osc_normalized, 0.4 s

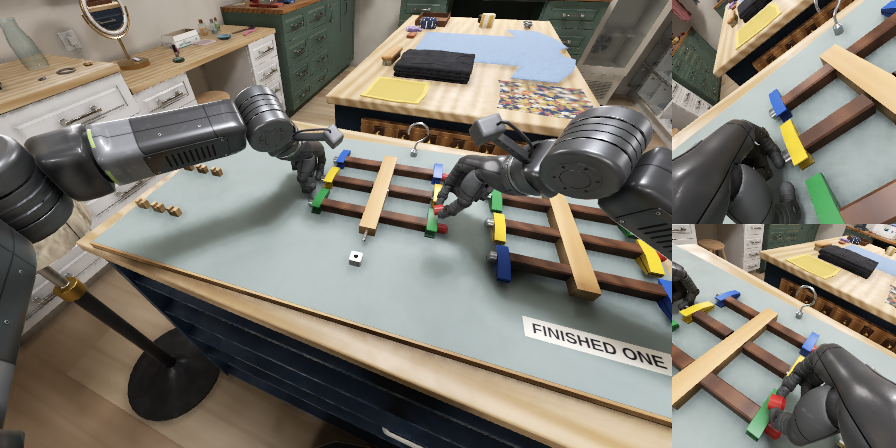R 539 -118 60, -1 38 -93, 100 3 0, 4, tips 15 33 124, 16 60 125, 6 45 62, -10 43 56, -22 42 51. L 629 133 15, -1 -5 -100, -98 18 0, 7, tips 18 -31 107, 18 -63 107, 7 -44 74, -10 -40 66, -22 -39 59. Base. Camera 158 12 391, 69 11 -72, 14 -99 -2

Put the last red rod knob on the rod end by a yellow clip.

[0.271, -0.214, -0.108, 0.180, -0.007, -0.250, 1.00, 0.000, 0.000, 0.000, 0.000, 0.000, 0.000, 0.000, 0.000, 0.000, 0.000, 0.000, 0.000, 0.000, 0.000, 0.000, 0.000, 0.000, 0.000, 0.000, 0.000, 0.000, 0.85, 0.000, 0.000, 0.000, 0.000, 0.000, 0.000, 0.000, 0.000, 0.000, 0.000, 0.000, 0.000, 0.000, 0.000, 0.000, 0.000, 0.000, 0.000]
